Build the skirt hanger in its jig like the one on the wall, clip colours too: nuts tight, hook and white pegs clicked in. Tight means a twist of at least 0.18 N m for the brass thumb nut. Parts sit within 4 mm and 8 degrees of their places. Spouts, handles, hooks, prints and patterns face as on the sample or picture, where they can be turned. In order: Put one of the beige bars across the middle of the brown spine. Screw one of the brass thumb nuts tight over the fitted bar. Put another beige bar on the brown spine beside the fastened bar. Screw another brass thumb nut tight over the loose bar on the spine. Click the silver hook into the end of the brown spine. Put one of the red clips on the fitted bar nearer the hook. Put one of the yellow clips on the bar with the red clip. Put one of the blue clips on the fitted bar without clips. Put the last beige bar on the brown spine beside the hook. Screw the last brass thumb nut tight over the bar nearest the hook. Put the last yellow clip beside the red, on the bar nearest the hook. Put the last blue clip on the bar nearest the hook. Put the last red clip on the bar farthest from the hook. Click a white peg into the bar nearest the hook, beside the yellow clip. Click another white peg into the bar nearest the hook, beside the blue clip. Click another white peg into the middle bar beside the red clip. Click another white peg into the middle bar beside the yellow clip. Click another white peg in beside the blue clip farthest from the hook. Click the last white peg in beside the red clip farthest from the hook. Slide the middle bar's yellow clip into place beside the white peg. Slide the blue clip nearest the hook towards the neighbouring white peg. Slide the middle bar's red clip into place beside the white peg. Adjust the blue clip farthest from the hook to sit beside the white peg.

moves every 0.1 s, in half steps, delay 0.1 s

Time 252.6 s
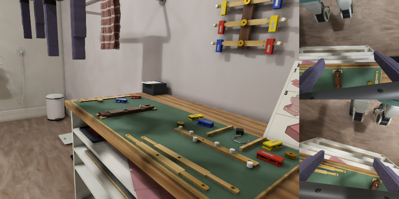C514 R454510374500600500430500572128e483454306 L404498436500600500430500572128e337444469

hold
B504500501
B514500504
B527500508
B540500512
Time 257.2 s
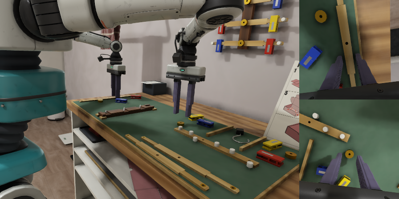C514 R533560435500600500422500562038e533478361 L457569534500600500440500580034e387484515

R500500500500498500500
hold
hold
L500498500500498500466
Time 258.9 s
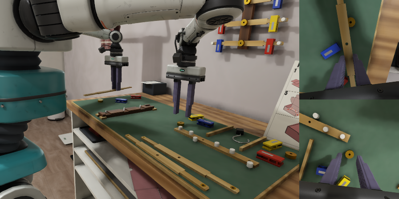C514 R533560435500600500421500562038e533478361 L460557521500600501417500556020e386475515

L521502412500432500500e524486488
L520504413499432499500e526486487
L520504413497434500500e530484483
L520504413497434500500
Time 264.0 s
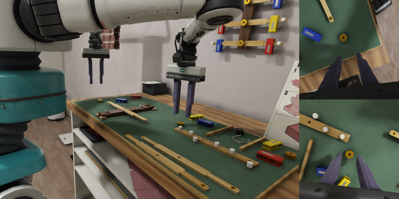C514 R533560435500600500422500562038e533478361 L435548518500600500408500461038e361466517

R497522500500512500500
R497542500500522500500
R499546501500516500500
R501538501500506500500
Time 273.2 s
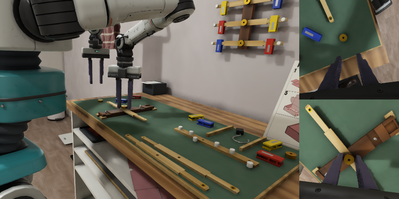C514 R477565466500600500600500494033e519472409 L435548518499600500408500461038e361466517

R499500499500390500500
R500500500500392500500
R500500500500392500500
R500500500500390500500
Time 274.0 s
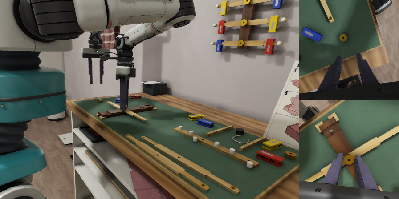C514 R477565466500600500496500600033e520475408 L435548518499600500408500461038e361466516

R500500500500390500500
R500500500499390499500
R500500500499390499500e500500500
R499500501500390500500
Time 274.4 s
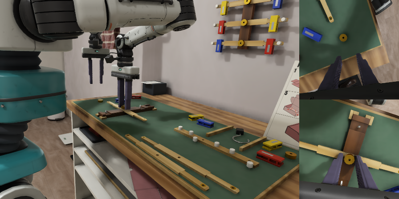C514 R477565466500600500423500563033e520477408 L435548518499600500408500461038e361466516

R499500501500392500500
R500500500500394500500
R501500499500398500500
R501500499500424500500e500498500
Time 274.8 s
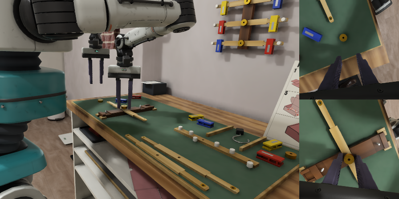C514 R477564466500600500401500487033e521479408 L435548518499600500408500461038e361466516

R500500500500466500500
R499500501500492500500
hold
hold
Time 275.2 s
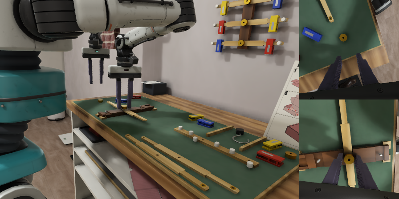C514 R477564466500600500407500463033e521478408 L435548518499600500408500461038e361466517

R500500500500500500467
hold
hold
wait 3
R500500500500522500500
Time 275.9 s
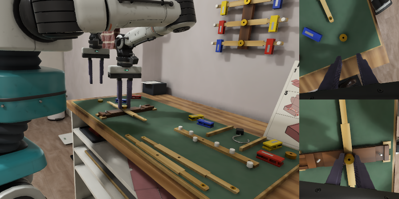C514 R477564466500600500407500462025e521478408 L435548518499600500408500461038e361466516

R500500500500562500500
R500500500500592500500
R500500500500604500500
R500500500500608500500e497492503
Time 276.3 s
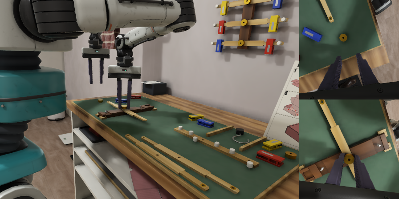C514 R477565466500600500400500503025e521478408 L435548518499600500408500461038e361466516

R500500500500608500500
R500500500500610500500
R500500500500610500500e496492504
R500500500500610500500
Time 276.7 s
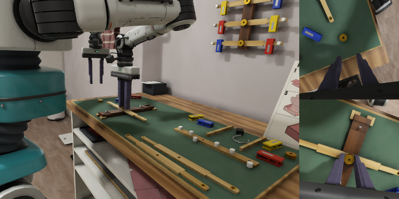C514 R477565466500600500435500576025e520477408 L435548518499600500408500461038e361466517

R500500500500610500500
R500500500500610500500
R500500500500608500500e497486500
R500500500500608500500
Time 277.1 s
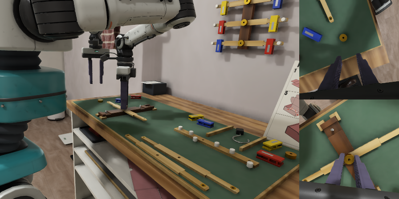C514 R477565466500600500513500599025e520476408 L435548518499600500408500461038e361466516

R500500500500610500500
R500500500500610500500
R500500500500610500500
R500500500500610500500e497486500
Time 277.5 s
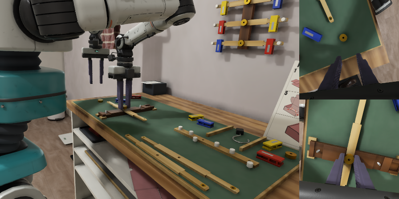C514 R477565466500600500582500557025e519473408 L435548518499600500408500461038e361466516

R500500500500610500500
R500500500500610500500
R500500500500610500500
R500500500500608500500e494486503
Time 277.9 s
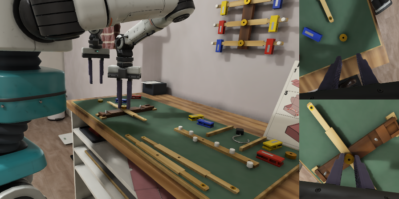C514 R477565466500600500597500477025e519471409 L435548518499600500408500461038e361466516

R501500501500608500500
R501500501500610500500
R501500501500610500500
R500500500500610500500e491484505
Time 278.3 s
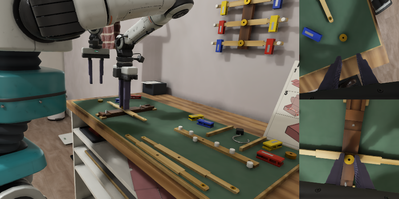C514 R477565466500600500549500413025e517469409 L434548518499600500408500461038e361466516

R500500500500610500500
R500500500500606500500
R500500500500600500500
R500500500500576500500
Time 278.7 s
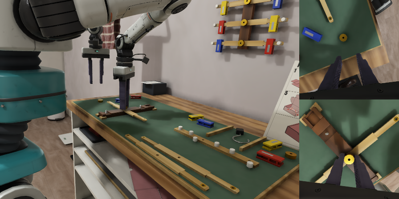C514 R477565466500600500469500405025e516465410 L435548518499600500408500461038e361466516

R500500500500536500500
hold
hold
R500500500500500500510
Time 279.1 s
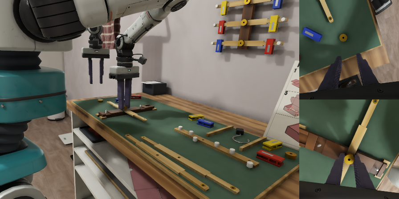C514 R477565466500600500438500421025e515464410 L435548518499600500408500461038e361466516

R500500500500500500508
hold
hold
R500500500500494500500
R500500500500460500500
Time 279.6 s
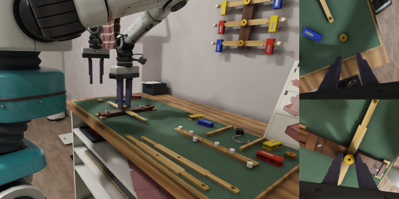C514 R477565466500600500439500421033e515464410 L435548518499600500408500461038e361466516

R500500500500422500500e503508500
R500500500500400500500
R500500500500392500500
R501500499500392500500
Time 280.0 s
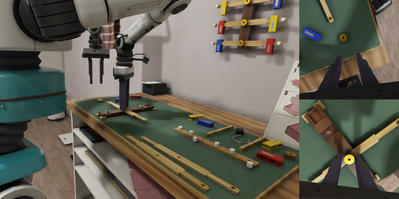C514 R477565466500600500494500400033e516466410 L435548518499600500408500461038e361466516

R500500500500392500500
R500500500500390500500e503510500
R500500500500390500500
R500500500500390500500
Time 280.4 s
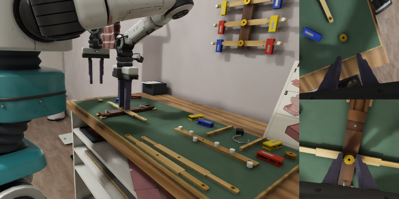C514 R477565466500600500570500429033e518469409 L435548518499600500408500461038e361466517

R500500500501390501500
R500500500501392501500
R500500500500392500500e503504497
R500500500500390500500
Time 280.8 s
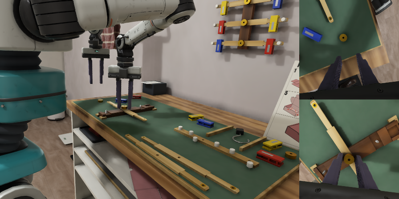C514 R477565466500600500600500504033e519472408 L435548518499600500408500461038e361466517

R500500500500390500500
R500502500500390500500
R500500500500390500500
R500500500500392500500e501504499
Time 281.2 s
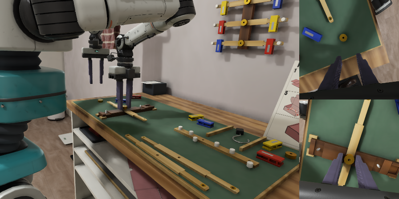C514 R477565466500600500563500577033e520474408 L435548518499600500408500461038e361466517

R499500499500392500500
R500500500500390500500
R500500500500390500500
R500500500500390500500e501502499
